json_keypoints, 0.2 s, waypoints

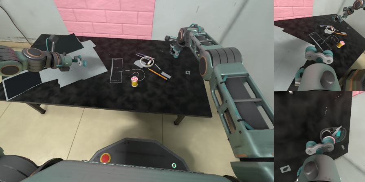R 817 -188 45, 39 4 -92, 92 7 39, 40. L 561 311 170, 61 -56 -56, -67 -74 2, 40. Camera 120 6 612, 55 5 -84, 9 -100 0
{"right": {"points": [771.1, -191.9, 155.3, 789.8, -189.8, 33.0, 844.9, -185.5, 56.2]}, "left": {"points": [487.2, 378.3, 237.0, 540.6, 288.4, 170.9, 580.7, 333.0, 169.9]}}

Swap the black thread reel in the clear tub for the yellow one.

{"right": {"points": [771.2, -191.9, 155.2, 808.2, -188.3, 40.7, 826.6, -186.9, 48.4]}, "left": {"points": [487.2, 378.2, 237.0, 540.6, 288.4, 170.9, 580.7, 333.0, 169.8]}}
